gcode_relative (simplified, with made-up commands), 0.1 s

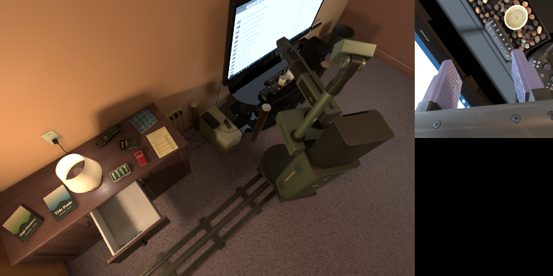R 679 -26 875, 21 -40 -89, -98 -4 -21, 62. Base. Camera -567 837 2093, 46 -10 -88, -20 -98 1

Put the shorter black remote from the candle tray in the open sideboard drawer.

G91 G1 X3.2 Y1.5 Z0.8 A-1.8 B2.7 C6.0 S62.0
